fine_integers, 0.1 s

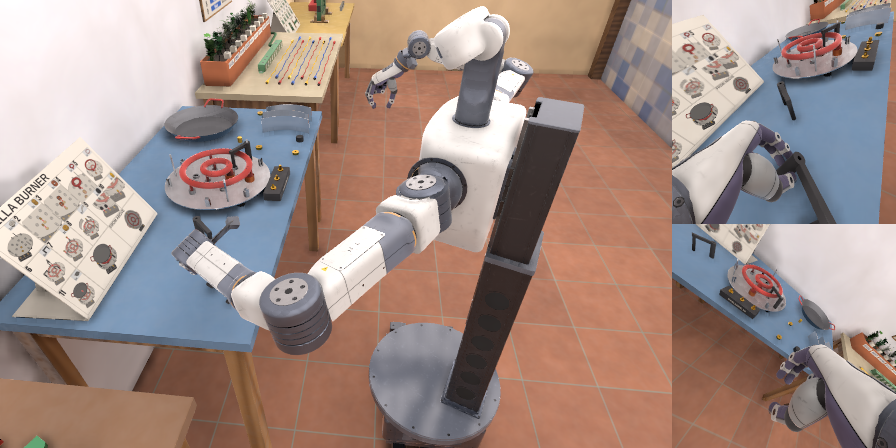R 420 -410 219, 0 0 -100, 94 34 0, 34, tips 15 22 124, 24 71 125, 6 71 125, -10 40 66, -22 40 60. L 537 357 49, -11 -31 -94, -95 32 1, 14, tips 15 -31 124, 24 -61 125, 6 -60 124, -10 -43 56, -22 -42 51. Base. Camera -90 903 819, 36 -69 -63, -89 -46 -1
42029,-40979,21907,17976,25757,35,3447,1503,2178,12403,2380,7118,12533,605,7132,12541,-968,4036,6562,-2156,3952,5968,53706,35666,4925,16631,-23168,2768,1407,1486,-3111,12391,2380,-6057,12547,599,-5980,12407,-1003,-4341,5559,-2196,-4219,5068,0,0,0

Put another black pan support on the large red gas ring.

42009,-40999,21916,17976,25756,35,3437,1494,2200,12448,2358,7177,12548,607,7212,12537,-969,4036,6566,-2163,3960,5948,53596,35416,5183,15775,-22577,3454,0,1793,-5277,11601,2181,-4879,12139,545,-5143,12062,-1017,-4309,5556,-2160,-4218,5066,3,-4,-1
